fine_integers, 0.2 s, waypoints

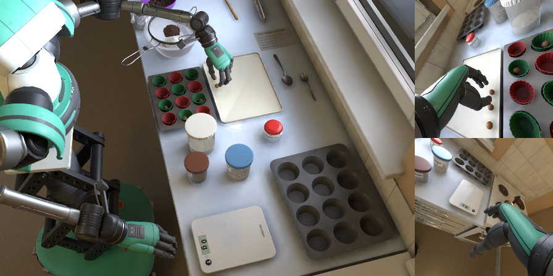R 298 -435 193, 0 0 -100, 100 0 0, 96, tips 15 -12 123, 21 106 124, 4 106 125, -13 107 122, -28 104 102. L 548 239 44, 0 0 -100, -61 79 0, 28, tips 15 -25 124, 24 -68 126, 6 -68 125, -10 -40 66, -22 -39 59. Base. Camera 421 -931 1338, 4 58 -82, 99 -10 -2
29757,-43498,19318,-22211,-22213,2,9600,1495,-1204,12306,2111,10565,12424,395,10633,12532,-1254,10669,12163,-2815,10436,10223,54784,23896,4391,10084,-29707,18,2820,1527,-2491,12450,2397,-6815,12560,643,-6806,12541,-963,-3994,6566,-2172,-3938,5938,0,0,0

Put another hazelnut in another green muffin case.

29712,-43511,19230,-22210,-22213,1,9600,1492,-1200,12307,2112,10562,12425,393,10631,12533,-1256,10665,12164,-2816,10434,10224,54607,23937,2799,10085,-29667,31,2888,1494,-2452,12449,2391,-6900,12555,640,-6900,12531,-966,-3985,6563,-2159,-3939,5948,-6,23,-1
